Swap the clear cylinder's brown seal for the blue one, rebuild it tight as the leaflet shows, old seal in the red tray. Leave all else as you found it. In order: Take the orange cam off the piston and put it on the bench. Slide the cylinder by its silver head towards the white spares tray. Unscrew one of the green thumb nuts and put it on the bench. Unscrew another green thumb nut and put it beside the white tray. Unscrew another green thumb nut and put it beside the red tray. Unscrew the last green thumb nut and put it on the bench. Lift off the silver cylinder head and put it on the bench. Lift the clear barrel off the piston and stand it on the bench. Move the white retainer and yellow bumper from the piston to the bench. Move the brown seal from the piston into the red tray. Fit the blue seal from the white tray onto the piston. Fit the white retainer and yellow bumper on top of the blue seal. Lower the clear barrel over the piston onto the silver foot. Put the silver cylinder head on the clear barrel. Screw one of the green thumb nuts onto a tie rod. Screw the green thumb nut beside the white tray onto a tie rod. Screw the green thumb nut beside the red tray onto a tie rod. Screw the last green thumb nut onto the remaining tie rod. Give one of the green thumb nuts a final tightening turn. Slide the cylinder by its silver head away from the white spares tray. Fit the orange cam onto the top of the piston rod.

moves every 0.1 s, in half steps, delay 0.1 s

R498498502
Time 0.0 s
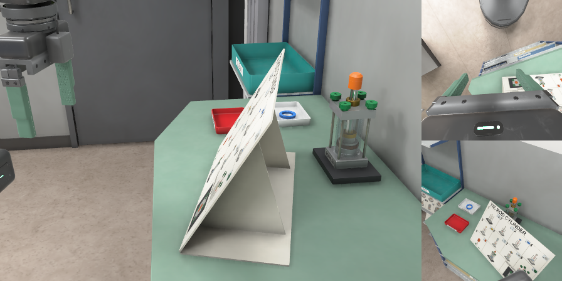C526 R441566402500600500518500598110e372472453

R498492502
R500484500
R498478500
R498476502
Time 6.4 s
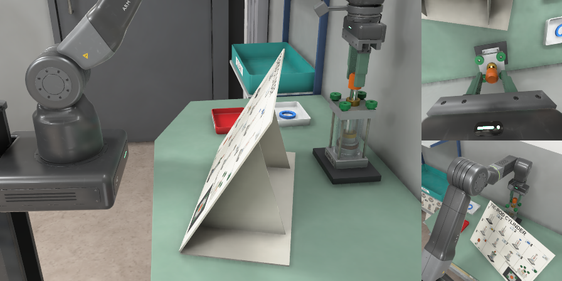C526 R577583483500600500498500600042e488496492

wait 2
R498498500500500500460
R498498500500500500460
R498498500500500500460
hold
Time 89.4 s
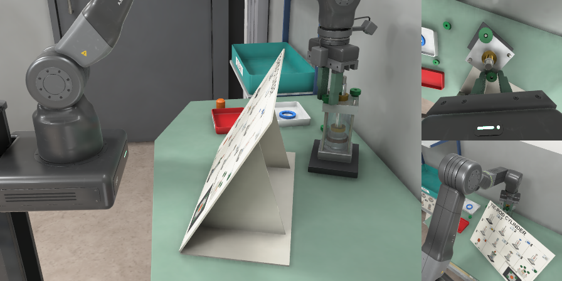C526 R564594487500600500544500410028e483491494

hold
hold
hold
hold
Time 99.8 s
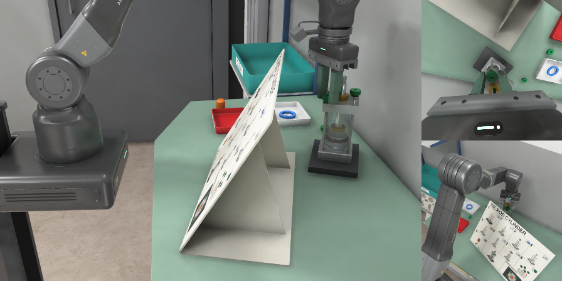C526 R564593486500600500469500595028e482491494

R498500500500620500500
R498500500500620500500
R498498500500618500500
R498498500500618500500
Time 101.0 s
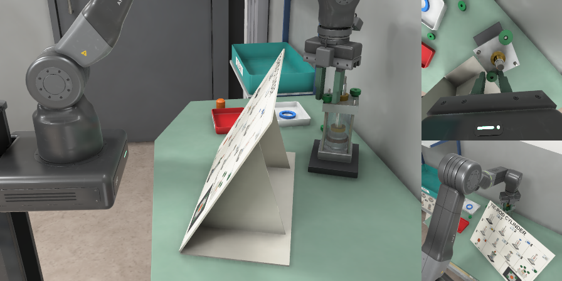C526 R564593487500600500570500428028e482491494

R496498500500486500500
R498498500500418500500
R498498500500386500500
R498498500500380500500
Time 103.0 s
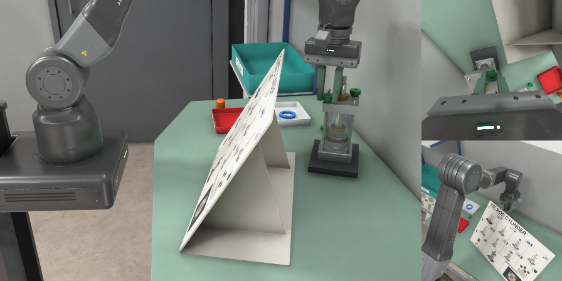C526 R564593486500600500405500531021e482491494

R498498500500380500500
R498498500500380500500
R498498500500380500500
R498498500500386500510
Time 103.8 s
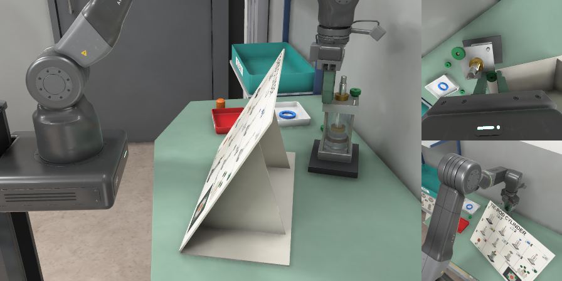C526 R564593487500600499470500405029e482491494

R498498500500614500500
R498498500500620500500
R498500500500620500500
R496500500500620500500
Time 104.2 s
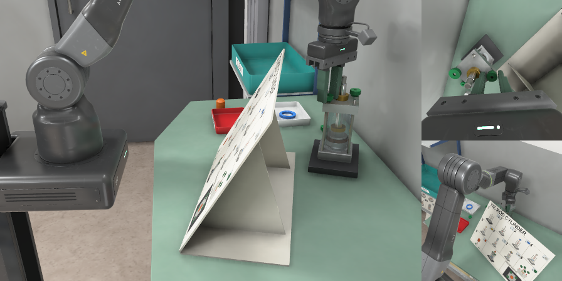C526 R564593487500600499414500449028e482491494

R496498500500620500500
R498498500500618500500
R498498500500618500500
R498500500500620500500
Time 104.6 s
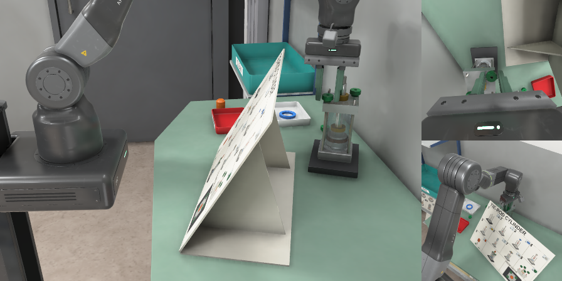C526 R564593487500600500407500536028e482491494

R498498500500620500500
R498498500500620500500
R498498500500620500500
R498498500500618500500
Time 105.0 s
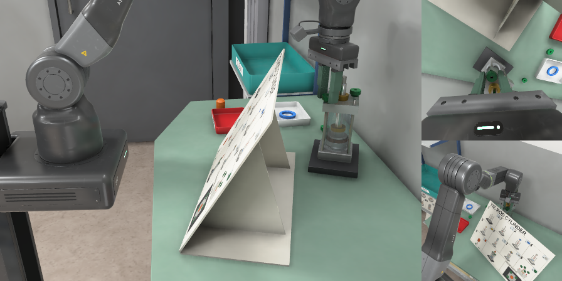C526 R564593486499600500470500595028e482491494

R498498500500618500500
R498500500500620500500
R498500500500620500500
R498498500500620500500
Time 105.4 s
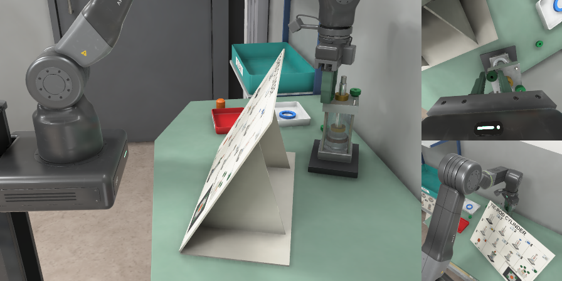C526 R564593486500600500555500583028e482491494

R498498500500620498500
R498498500500618498500
R498498502500618500500
R498498502500620500500
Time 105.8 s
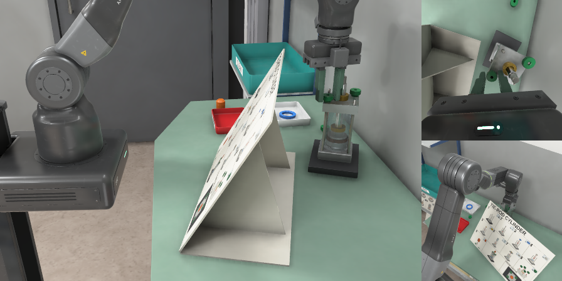C526 R564593486500600500600500509028e482490494

R498500500500620500500
R498498500500616500472
R498498500500594500500
R498498500500566500500
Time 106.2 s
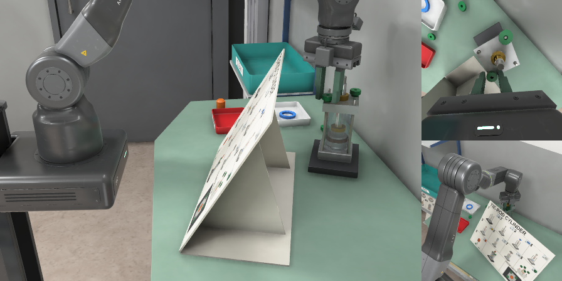C526 R564593487500600500569500428028e482491494

R498500500500536500500
hold
hold
hold
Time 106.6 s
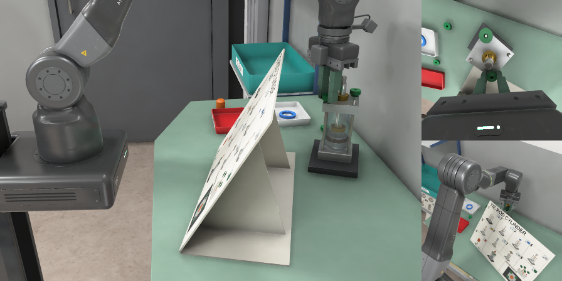C526 R564593487500600500543500410022e482491494

hold
hold
R498500500500450500500
R498500500500400500500
R498500500500382500500
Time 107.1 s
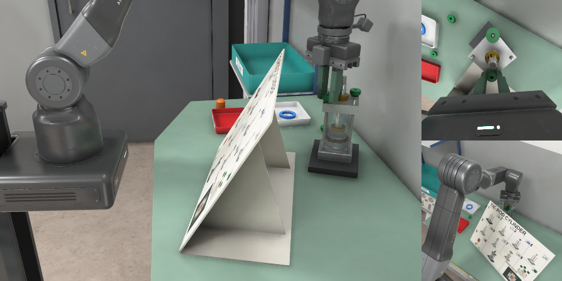C526 R564593487500600500565500424022e482491494

R498500500500382500500
R498500500500382500500
R498500500500380500500
R498500500500380500500
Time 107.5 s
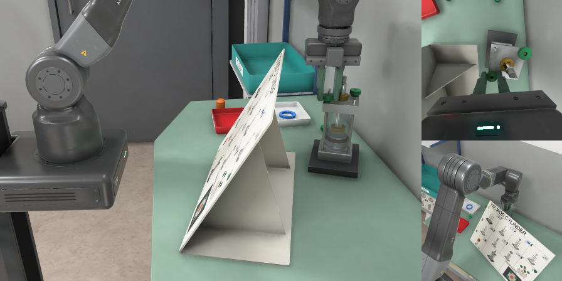C526 R564593487500600500600500502022e482491494

R498500500500380500500
R498500500500380500500
R498500500500380500500
R498500500500382500500
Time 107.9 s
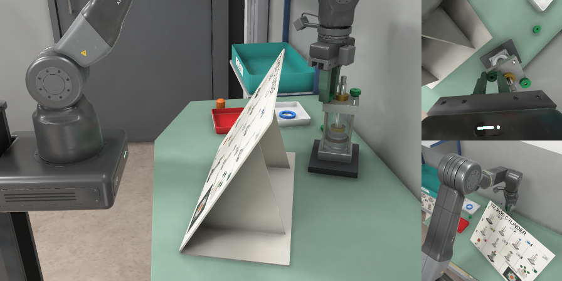C526 R564593487500600500560500580022e482491494

R498500500500382500500
R498500500500380500500
R498500500500380500500
R498500500500380500500
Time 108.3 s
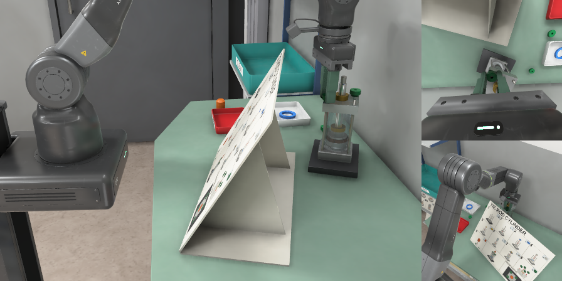C526 R564593487500600500475500597022e482491494

R498500500500380500500
R498500500500380500500
R498500500500380500500
R498500502500380500500
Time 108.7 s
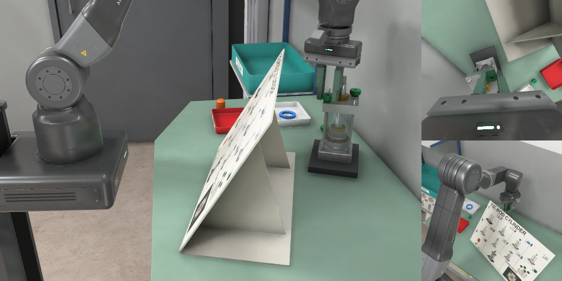C526 R564593486500600500409500541022e482491494

R498500502500382500500
R498500502500382500500
R498500500500380500500
R498500500500380500500
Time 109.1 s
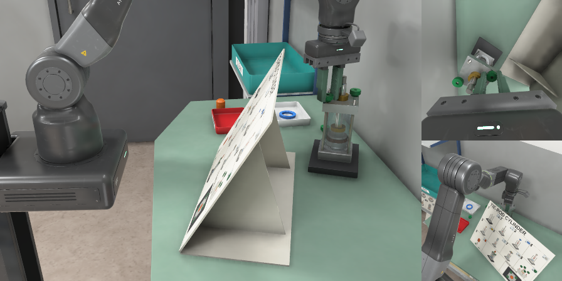C526 R564593486500600500411500455022e482491494

R498500500500384500510
R498500500500406500506
R498500500500442500500
R498498500500514500500
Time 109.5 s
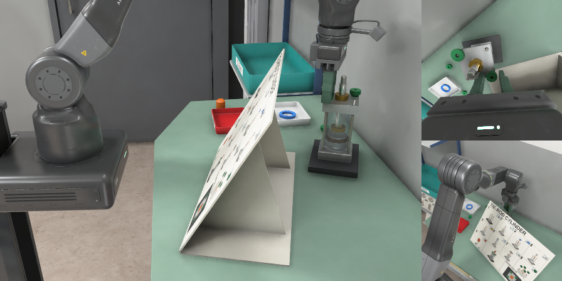C526 R564593487500600500467500406032e482491494

R498498500500582500500
R498498500500614500500
R498498500500620500500
R498498500500620500500
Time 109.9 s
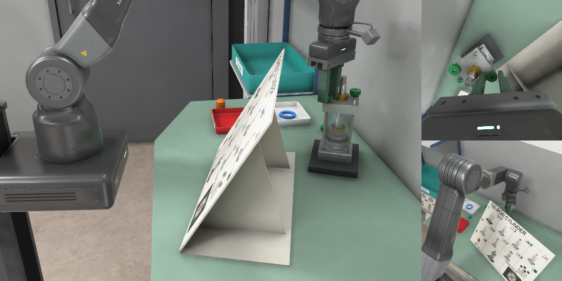C526 R564593487500600500420500440028e482491494

R498498500500618500500
R498498500500618500500
R498498500500620500500
R498498500500620500500
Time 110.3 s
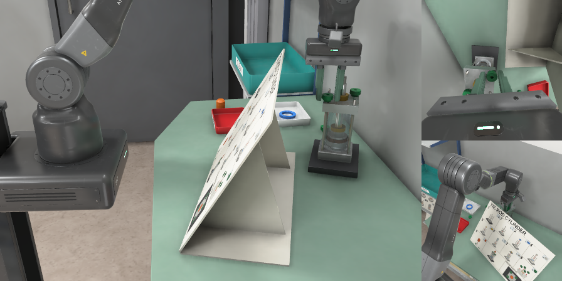C526 R564593487500600500403500525028e482491494

R498500500500620500500
R496500500500620500500
R496498500500618500500
R498498500500618500500
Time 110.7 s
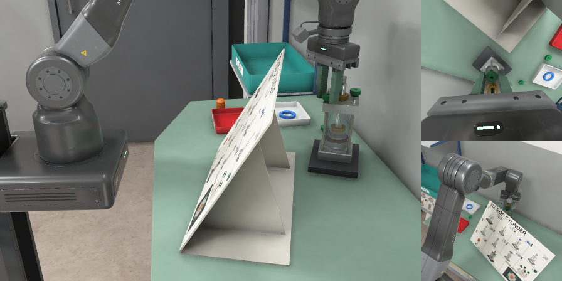C526 R564593486500600500459500591028e482490494

R498498502500620500500
R498498502500620500500
R498498500500620500500
R498500498502620500500
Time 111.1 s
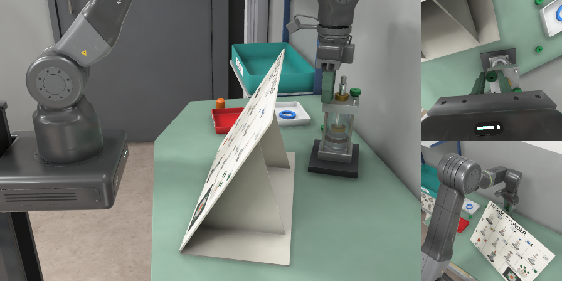C526 R564593487500600500546500589028e482490494

R498500500502618500500
R498498500500618500500
R498498500500620500500
R498498500500620500500
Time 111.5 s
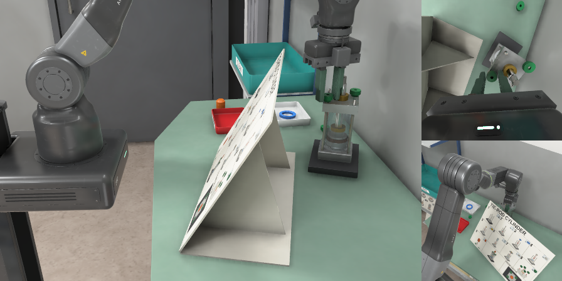C526 R564593487500600500598500520028e482490494

R498498500500620500500
R498498500500620500500
R498500500500614500472
R498500500500594500500
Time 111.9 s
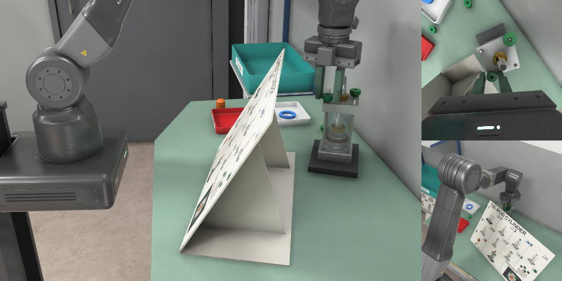C526 R564593487500600500577500436028e482490494

R498498500500560500500
R498498500500486500500
R498498500500416500500
R498498500500386498500
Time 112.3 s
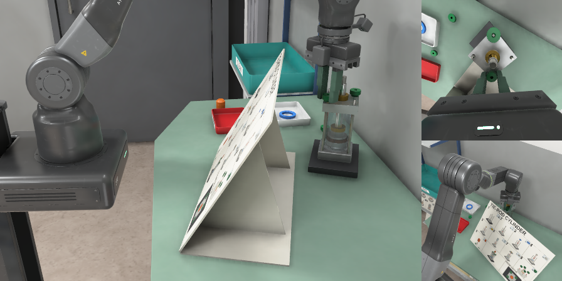C526 R564593487500600500565500424023e482491494

R498498500500382498500
R498498500500380500500
R498498500500380500500
R498498500500380500500
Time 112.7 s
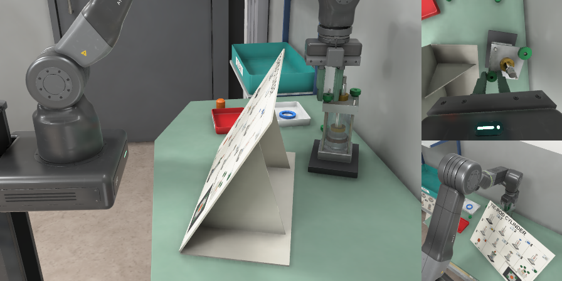C526 R564593487500600500600500503023e482491494

R498498500500380500500
R498498500500380498500
R498498500500382498500
R498498500500382500500
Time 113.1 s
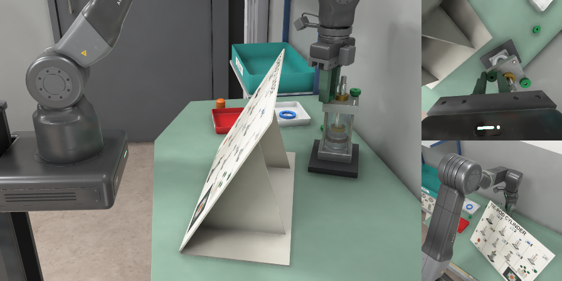C526 R564593487500600500560500580023e482491494

R498498500500380500500
R498498500500380500500
R498496500500380500500
R498496500500380500500
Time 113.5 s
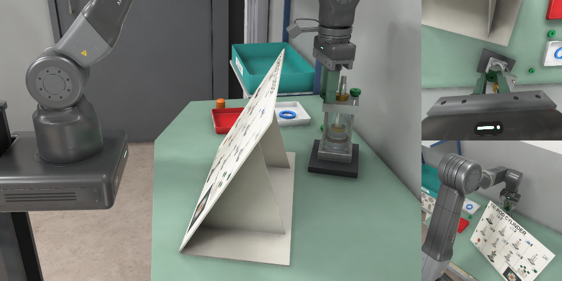C526 R564593487499600500475500597023e482491494

R498496500500380500500
R498496500500380500500
R498496500500380500500
R498494500500382500500
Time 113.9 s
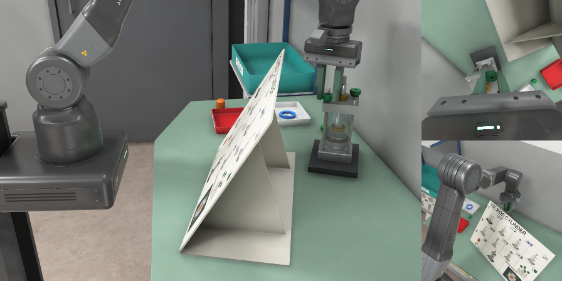C526 R564593487500600500409500541023e482491494

R498494500500382500500
R498498500500380500500
R498498500500380500500
R498498500500380500500
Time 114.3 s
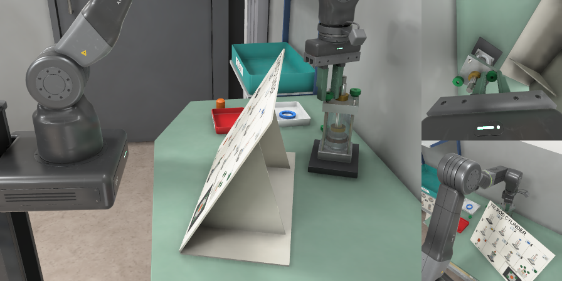C526 R564592487500600500411500454023e482490494

R498498500500386500500
R498498500500406500500
R498498500500432500500
R498498500500464500500
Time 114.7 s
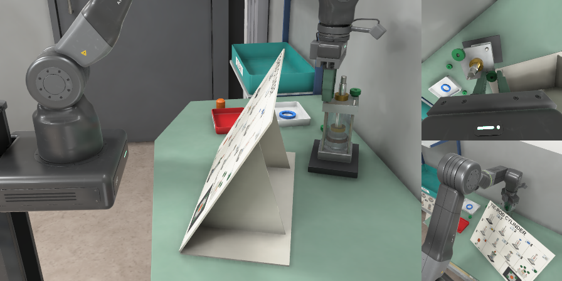C526 R564592487500600499468499405023e482490494

hold
hold
R498486500
R498470502
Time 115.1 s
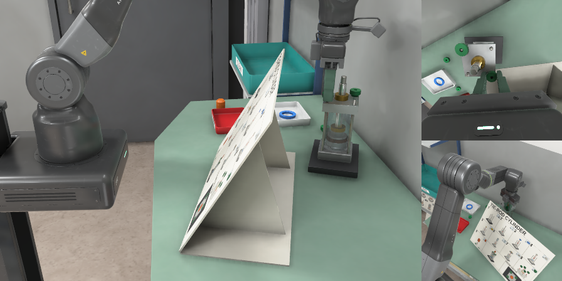C526 R564592487500600499477499403023e482490494

R498452516500504500500
R498440534500512500500
R481430558500530500500
R457426576500550500500
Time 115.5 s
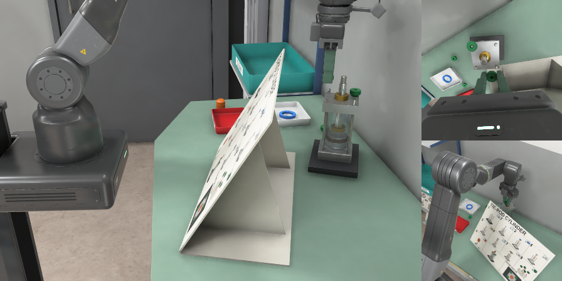C526 R563581492500600499470499405023e479488495

R428440584500568500500
R408464584502578500500
R396490578502582500500
R393508572500584500500
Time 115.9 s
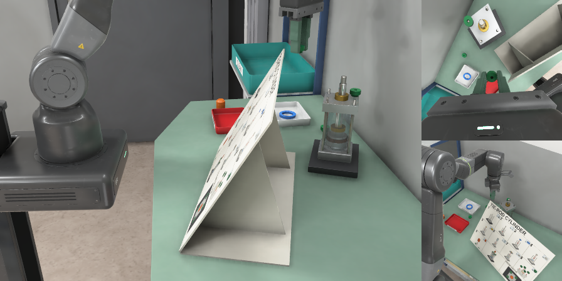C526 R547571510500600500427500432023e463480500

R390526566500584502500
R391542558502584502500
R393558550502584500500
R396570542500584500500
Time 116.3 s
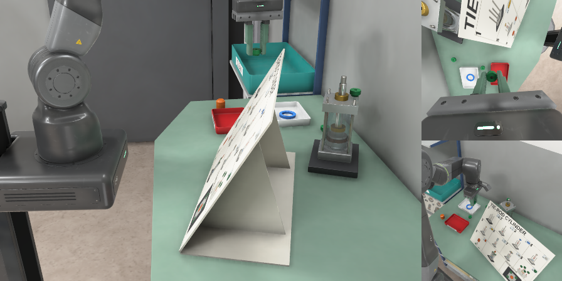C526 R524578524500600499401500488023e448474502

R404582533500584500500
R413592522502584500500
R424602511502582500500
R433610504502582500500
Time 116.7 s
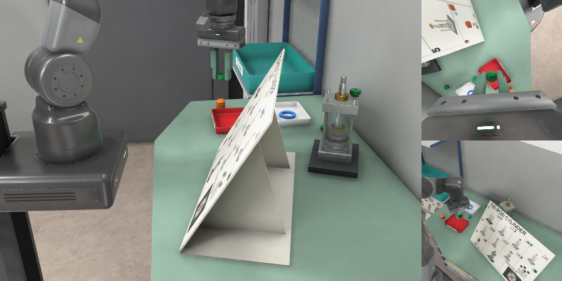C526 R504597530500600499413500549023e443473505

R444618495502574500500
R457616487502560500500
R472600485500540500500
R482580484500520500500
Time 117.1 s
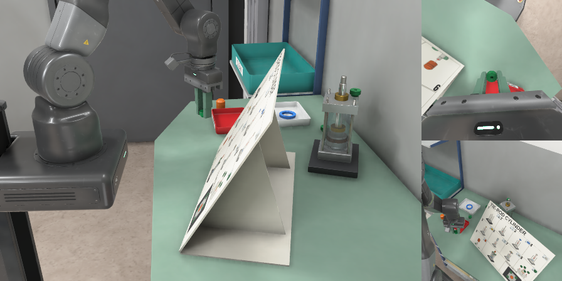C526 R493622529500600500447500585023e453479516

R489558489
R496540496
R498520498
hold
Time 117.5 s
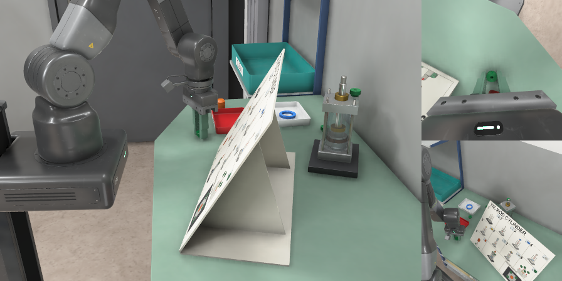C526 R492634528500600500451500587023e463487525

hold
R500500498500500500513
hold
hold
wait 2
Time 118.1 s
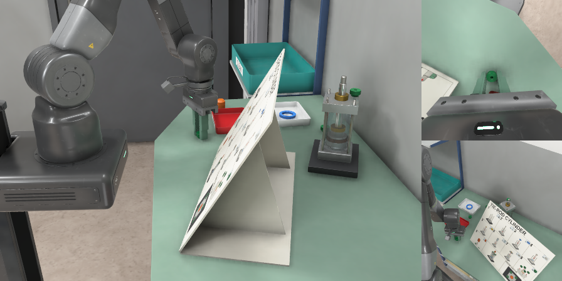C526 R492634527500600500451500587024e464487525

R498498500
R498494500
R498482498
R500466500500502500492
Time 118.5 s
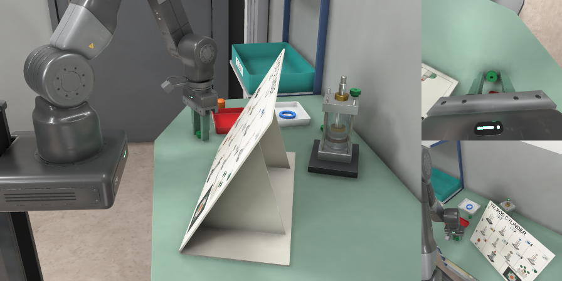C526 R492634528500600500451500587036e464487525

R507450513500506500500
R517436526500512500500
R534420532500532500500
R553406530500554500500
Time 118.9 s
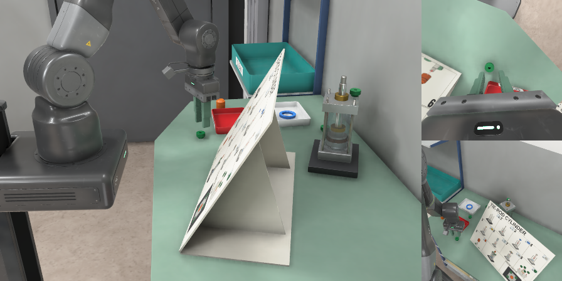C526 R494624530500600500455500590028e456481520

R573404517502572500500
R586408502502584500500
R596418485500588500500
R602428472500586500500
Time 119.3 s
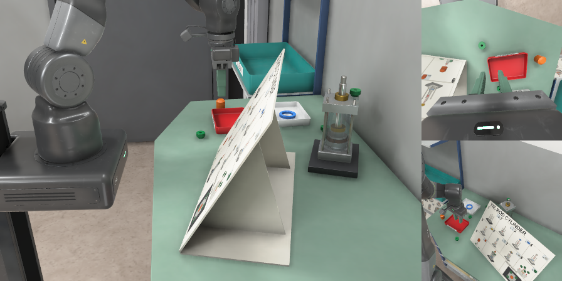C526 R508603535500600501504499600028e450477511

R605440460500586500500
R606448454500586500500
R607454448500586500500
R607460444500586500500
